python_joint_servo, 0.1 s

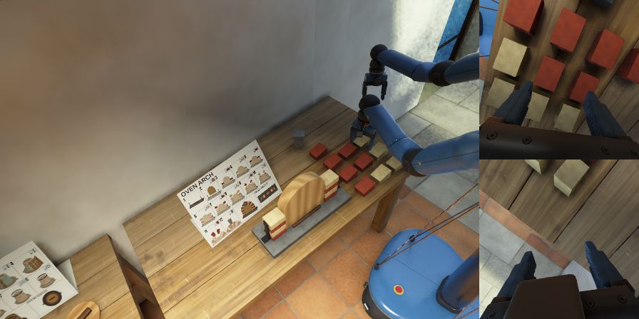R joints 18 43 46 8 -101 -143, 608 -354 179, -15 20 -97, 81 59 -1, 78. L joints -33 26 73 0 -100 -56, 507 -61 158, -1 1 -100, 100 2 -1, 78. Torso joints 815. Base. Camera 144 890 1194, 54 -39 -74, -72 -68 -16
right.servo_j([0.314, 0.744, 0.811, 0.144, -1.759, -2.501])
right.gripper.move(0.078)
left.servo_j([-0.577, 0.454, 1.269, -0.005, -1.740, -0.974])
left.gripper.move(0.078)
torso.move(0.815)
base.move(0.000, 0.000, 0.000)

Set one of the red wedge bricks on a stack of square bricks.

right.servo_j([0.315, 0.746, 0.807, 0.144, -1.757, -2.503])
left.servo_j([-0.498, 0.370, 1.281, -0.004, -1.659, -1.201])
